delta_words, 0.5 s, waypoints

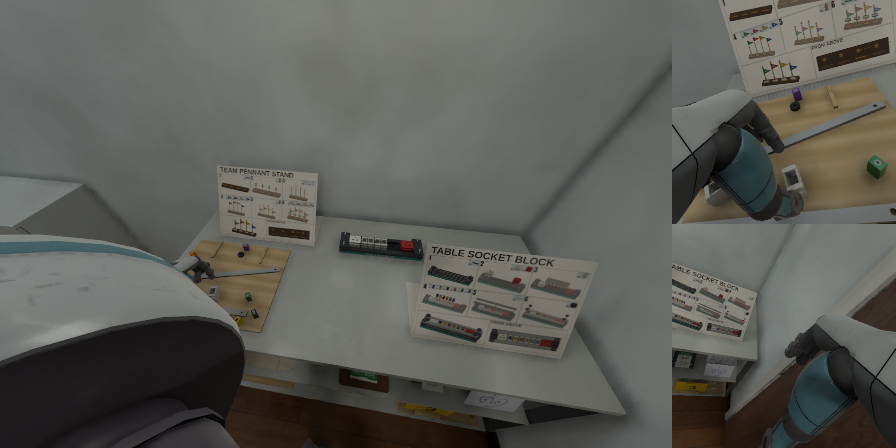R 465 143 -284, 0 100 0, 56 0 83, 119, tips 21 -14 152, 30 130 154, 6 130 154. L -421 653 384, 24 97 4, 12 1 -99, 37, tips 21 -18 153, 21 -97 155, 9 -55 93. Base. Head 34 44. Camera 730, 0 70 72, 100 0 0

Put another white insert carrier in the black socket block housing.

R up 1 away 1t500500500i500500500m500500500 L right 1 down 37 tipnear 1 tipright 1 close 1t500500500i500499500m500500500 B500500500
